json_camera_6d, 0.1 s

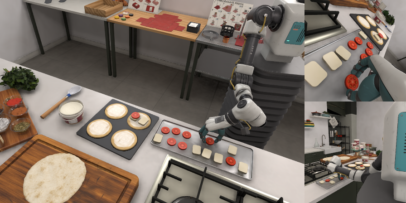R 265 175 968, -6 76 64, -99 -13 6, 37, tips 15 19 124, 24 70 126, 7 71 125, -10 40 64, -22 40 58. Base. Camera 758, 6 -76 -64
{"arm": {"position": [0.265, 0.175, 0.968], "rotation": [-0.134, 0.631, -0.764, -0.989, -0.134, 0.064], "gripper": 0.037, "thumb": [0.015, 0.019, 0.124], "index": [0.024, 0.070, 0.126], "middle": [0.007, 0.071, 0.125], "ring": [-0.010, 0.040, 0.064], "little": [-0.022, 0.040, 0.058]}, "base": [0.000, 0.000, 0.000]}

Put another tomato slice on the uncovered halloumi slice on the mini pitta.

{"arm": {"position": [0.265, 0.160, 0.956], "rotation": [-0.130, 0.633, -0.763, -0.990, -0.129, 0.062], "gripper": 0.021, "thumb": [0.016, 0.024, 0.124], "index": [0.024, 0.068, 0.125], "middle": [0.006, 0.070, 0.124], "ring": [-0.010, 0.040, 0.062], "little": [-0.020, 0.039, 0.056]}, "base": [0.000, 0.000, 0.000]}
